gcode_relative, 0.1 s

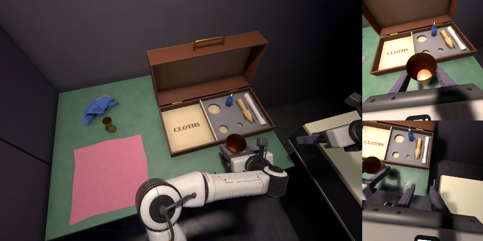R 518 -158 1021, 37 9 -93, 24 -97 0, 50. L 542 75 917, 70 13 -71, 17 -99 -1, 71. Base. Camera 253 280 1584, 53 -1 -85, -3 -100 -1

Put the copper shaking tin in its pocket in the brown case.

T2 G91 G1 X22.4 Y-2.5 Z10.1 A-0.1 B0.1 C-3.6 S60.9
